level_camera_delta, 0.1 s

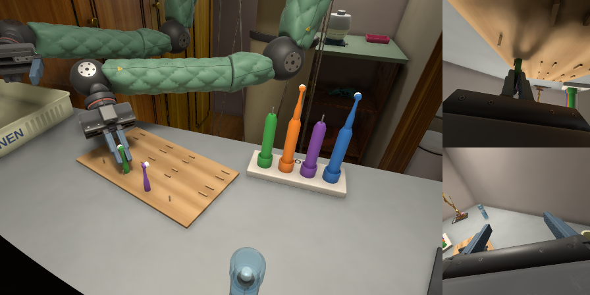R -416 203 487, 37 13 -92, -93 0 -37, 110. L -208 373 480, 44 63 -64, 83 -1 56, 10. Camera 419, 2 58 82, 100 -3 0

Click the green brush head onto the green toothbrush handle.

R500500500500500500500 L503476501500500500490
